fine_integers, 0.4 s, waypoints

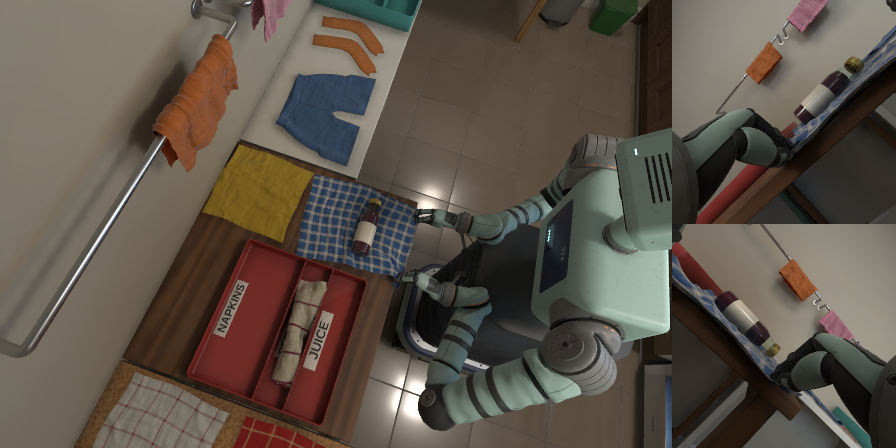R 383 -86 11, 71 0 -71, 71 0 71, 0, tips 9 38 104, 17 34 102, 3 42 107. L 385 106 10, 71 0 -71, -71 -1 -71, 0, tips 10 -39 103, 18 -38 104, 3 -42 107. Base. Camera 559 425 1024, 4 -38 -92, -95 -31 8
38316,-8626,1131,17559,17610,7305,0,910,3766,10381,1727,3421,10248,335,4175,10681,38532,10566,983,-17643,17571,-7344,0,1020,-3935,10328,1762,-3828,10418,275,-4230,10726,0,0,0

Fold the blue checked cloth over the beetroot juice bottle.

38688,-8500,1945,17823,17853,7049,0,1814,7293,8115,1348,1489,8943,485,2564,9662,38816,10439,1607,-17871,17831,-7004,0,1836,-7206,8142,1449,-1529,8989,476,-2517,9677,-2,2,0
